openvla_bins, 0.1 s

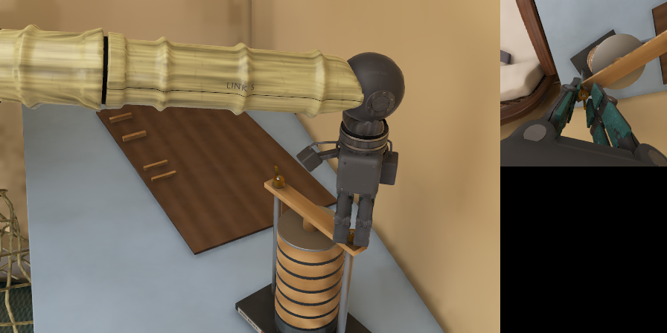R 149 87 986, 0 81 59, 21 -57 79, 21. Base. Camera 942, 0 -81 -58

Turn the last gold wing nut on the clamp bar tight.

128 128 127 128 160 151 46 128 128 128
